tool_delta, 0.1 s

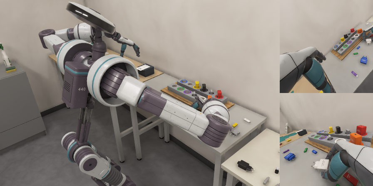R 261 988 1431, -63 71 32, 44 0 90, 22, tips 21 29 153, 23 87 155, 9 55 83. L -142 682 1771, 0 100 0, -92 0 -39, 119, tips 22 14 152, 30 -130 154, 6 -130 154. Base. Camera 1008, -5 50 87, 100 9 0

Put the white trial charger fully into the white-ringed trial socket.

R501500499500500500485t502524494i503477494m500500497 L500500500 B500500500
